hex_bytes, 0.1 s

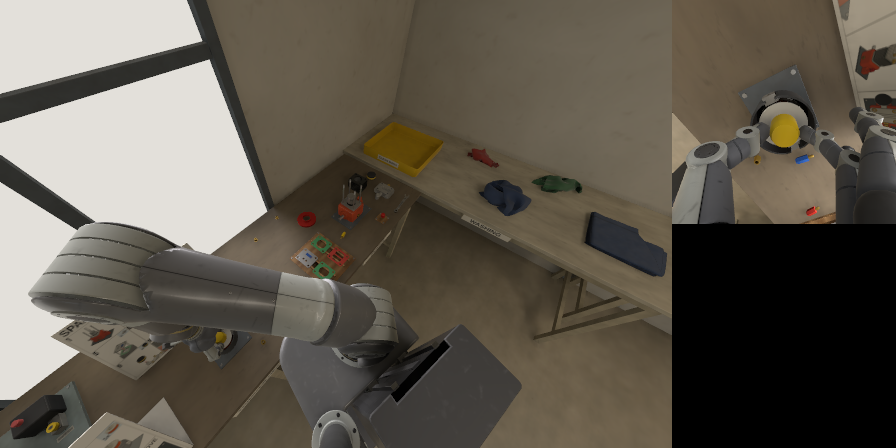R -423 888 156, -2 100 5, -38 -6 92, 38, tips 0 -31 175, 30 94 176, 0 30 177, -30 95 177. Base. Camera 1785, 0 80 60, 100 0 0

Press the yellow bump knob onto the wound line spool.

800800800800800800B9B800800800800800800800800800800800800800800800
